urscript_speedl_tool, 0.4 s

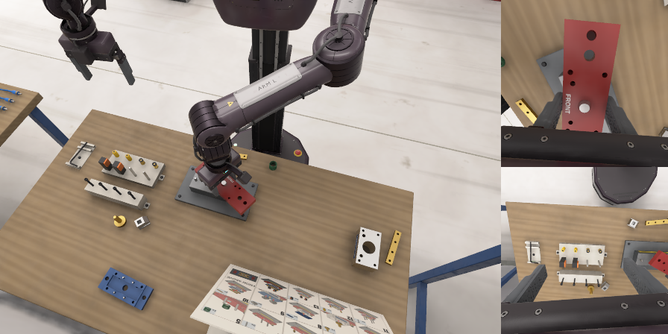R -381 528 573, 0 100 0, 98 0 -17, 110. L -96 747 368, 0 100 0, -70 0 -71, 58. Base. Camera 857, -2 87 49, 100 3 0

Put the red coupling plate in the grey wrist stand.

speedl(in_tool([0.000, 0.000, 0.000, 0.00, 0.00, 0.00]), a=5) # right
rq_move(0) # right
speedl(in_tool([-0.090, 0.017, 0.015, 0.00, 0.00, -0.98]), a=5) # left
rq_move(144) # left
set_base([0.000, 0.000, 0.000])
